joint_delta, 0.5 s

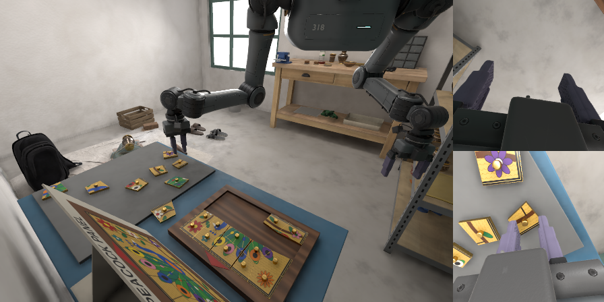R joints -13 1 45 107 54 -103 48, 179 -546 75, 1 1 -100, -57 82 0, 29. L joints -40 -4 3 127 15 -87 -20, 200 275 53, 0 0 -100, 0 -100 0, 94. Torso joints 489. Base. Camera 902 -251 496, -86 -12 -49, -14 99 0

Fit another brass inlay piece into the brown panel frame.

R544542623406516506488500 L500501500500500500501500 B500500500
